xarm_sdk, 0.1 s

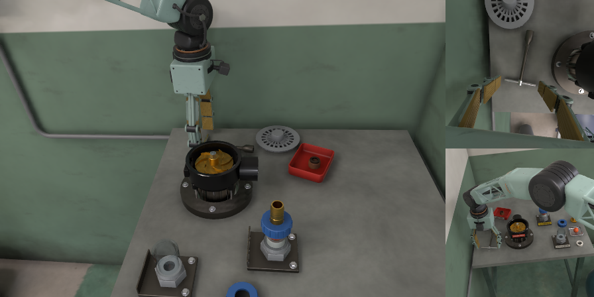R 773 772 838, 0 0 -100, -12 -99 0, 110. Camera 941 -37 1426, -11 78 -61, 99 9 -6
arm.set_servo_cartesian([772.6, 771.8, 838.2, -179.8, -0.1, -6.7])
arm.set_gripper_position(532)

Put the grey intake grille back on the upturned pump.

arm.set_servo_cartesian([788.8, 772.7, 868.2, -178.2, -2.2, 3.8])
arm.set_gripper_position(479)
